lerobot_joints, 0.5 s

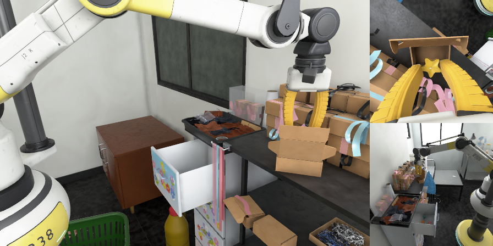R joints -26 57 104 3 89 113, 704 337 354, -1 5 -100, -100 -5 1, 37. Torso joints 129. Camera 592 -315 606, -28 90 -33, 96 28 -5
{"j1.pos": -25.6, "j2.pos": 57.2, "j3.pos": 104.3, "j4.pos": 2.7, "j5.pos": 89.2, "j6.pos": 112.7, "grip.pos": 33, "t1.pos": 128.9}

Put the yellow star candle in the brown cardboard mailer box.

{"j1.pos": -26.7, "j2.pos": 62.4, "j3.pos": 110.7, "j4.pos": 0.2, "j5.pos": 90.2, "j6.pos": 118.7, "grip.pos": 1, "t1.pos": 128.9}
